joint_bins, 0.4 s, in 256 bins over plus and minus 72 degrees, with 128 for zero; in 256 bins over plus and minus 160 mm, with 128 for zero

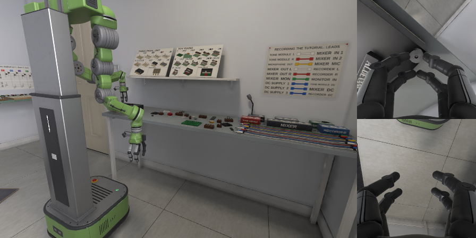R joints 101 -20 8 94 150 99 36, 36 -435 660, 0 0 -100, 98 22 0, 60, tips 18 -38 147, 18 38 147, -18 38 147, -18 -38 147. L joints 0 18 37 47 140 124 -7, 607 187 867, 4 -6 -100, 81 59 0, 20, tips 19 17 146, 18 -19 147, -18 -7 143, -18 8 143. Torso joints 732. Base. Camera -655 -1023 1107, 88 42 -24, 44 -90 2

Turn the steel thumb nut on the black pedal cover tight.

128 128 128 128 128 128 128 121 128 128 128 128 128 128 128 128 128 128 128 128 128 125 140 115 126 131 37 11 128 133 130 128 121 131 128 121 131 128 135 131 128 128 128 128
